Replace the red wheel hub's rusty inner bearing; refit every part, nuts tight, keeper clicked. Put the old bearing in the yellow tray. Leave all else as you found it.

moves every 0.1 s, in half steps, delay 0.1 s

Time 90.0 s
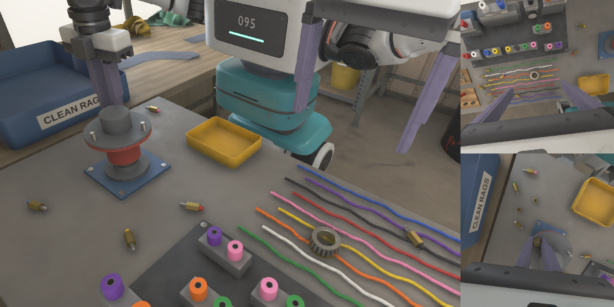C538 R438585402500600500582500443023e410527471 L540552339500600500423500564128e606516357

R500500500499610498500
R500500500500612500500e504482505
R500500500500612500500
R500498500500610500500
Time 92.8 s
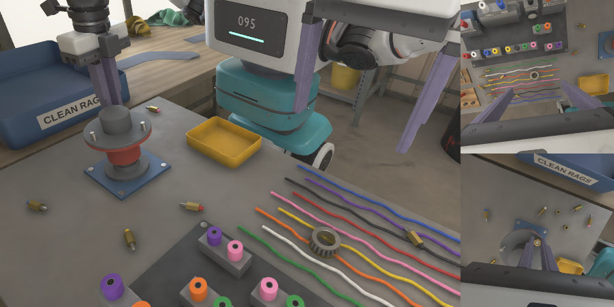C538 R438585402500600500546500589016e423502474 L540552339500600500423500564128e606516357

hold
hold
R500500500500474500500
R500500500500444500500
R500500500500418500500e487516499
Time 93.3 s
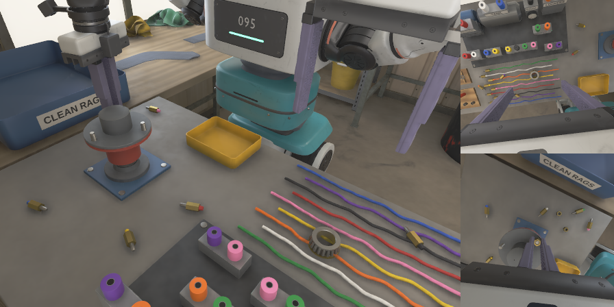C538 R438585402500600500520500598016e422504474 L540552339500600500423500564128e606517357

R500500500500402500500
R500500500500396500500
R500500500500396500500
R499500498500394500500e487520499
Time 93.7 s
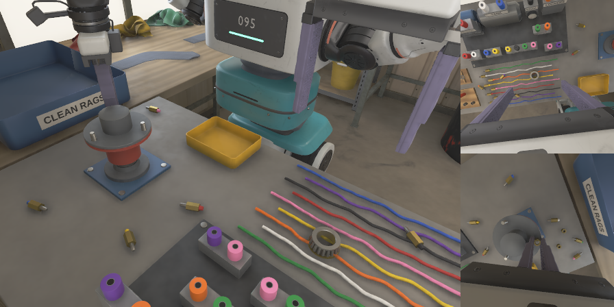C538 R438585402500600500454500589016e418509474 L540552339500600500423500564128e606516357

R499500498500394500500
R499500498500394500500
R499500498500394500500
R501500497500394500500
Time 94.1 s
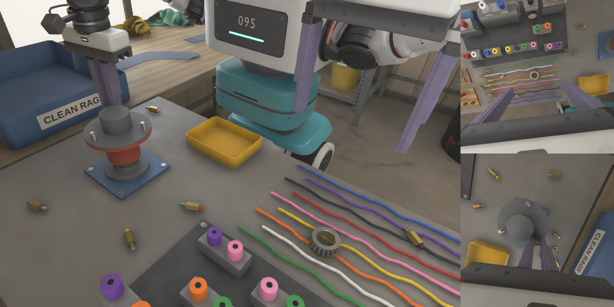C538 R438585402500600500404500528016e415514473 L540552339500600500423500564128e606516357

R501500497500394500500e491516499
R501500497499394498500
R501500497499394498500
R502500499499394498500
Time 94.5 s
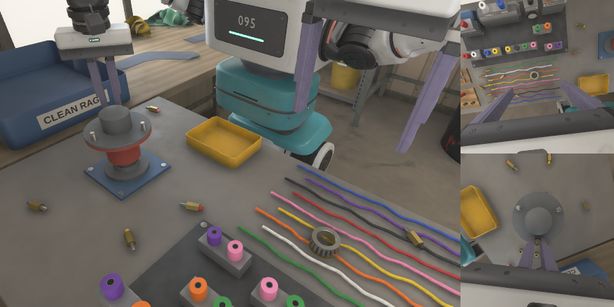C538 R438585402500600500413500451016e413518473 L540552339500600500423500564128e606516357

R502500499499394498500e494514501
R502500499500394500500
R502500499500394500500
R502500499499394498500
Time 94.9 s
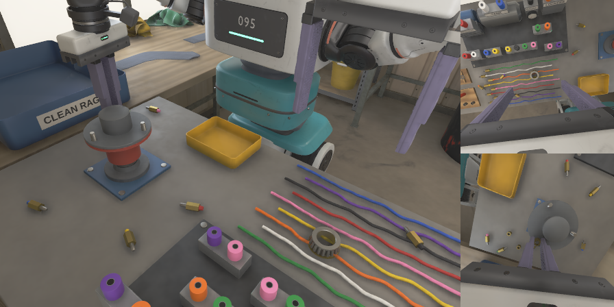C538 R438585402499600500474500403016e412522472 L540552339500600500423500564128e606516357

R502500499499394498500
R502500499500392500500e497512497
R502500499500394500500
R502500499500394500500
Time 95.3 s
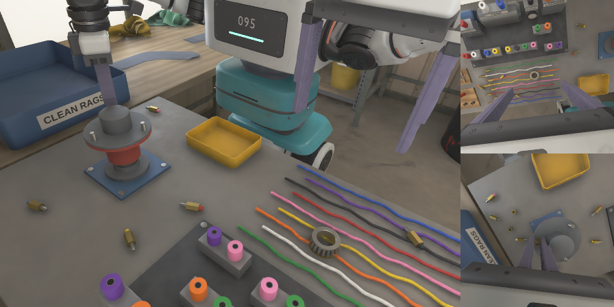C538 R438585402500600500551500414016e411525472 L540552339500600500423500564128e606516357

R503500501500396500500
R503500501500412500500e498508496
R503500501500432500500
R500498500500462500500
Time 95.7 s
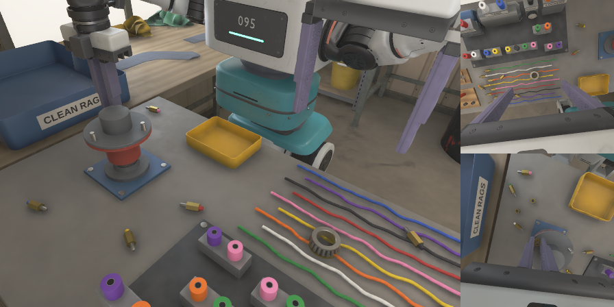C538 R438585402500600499593500464016e410528471 L540552339500600500423500564128e606516357

R500496500502486499500
R500494500
R500494500
hold
